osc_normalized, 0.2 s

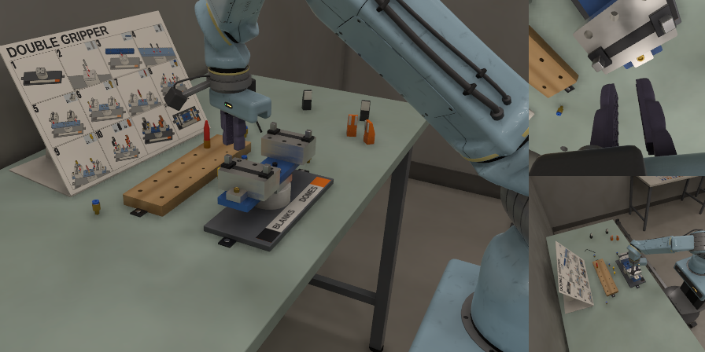R 553 -106 169, 0 -2 -100, -94 33 0, 17. Base. Camera 94 651 549, 41 -79 -45, -88 -47 2

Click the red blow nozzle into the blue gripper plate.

[0.170, -0.190, -0.021, -0.056, 0.008, 0.274, 0.36, 0.000, 0.000, 0.000]
